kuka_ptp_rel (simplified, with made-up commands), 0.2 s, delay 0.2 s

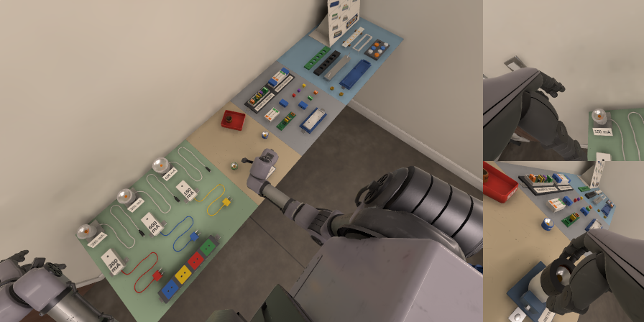R joints -9 1 80 -39 -67 91, 345 -374 98, -1 0 -100, 23 -97 0, 62, tips 15 8 124, 24 85 126, 5 86 125, -11 41 64, -27 38 59. L joints 17 18 96 2 -69 31, 589 419 363, 19 -3 -98, -88 -46 -15, 96, tips 15 12 123, 26 -105 124, 5 -106 125, -16 -106 122, -40 -102 103. Torso joints 711. Base. Camera 198 -41 998, 24 -27 -93, -74 -67 0

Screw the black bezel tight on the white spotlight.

R: PTP_REL {A1 -2.97, A2 4.62, A3 3.58, A4 16.38, A5 9.65, A6 -26.37}
R: GRIP(62.0)
R: SET_ring({ring_x 0.2, ring_y -0.1, ring_z 0.9})
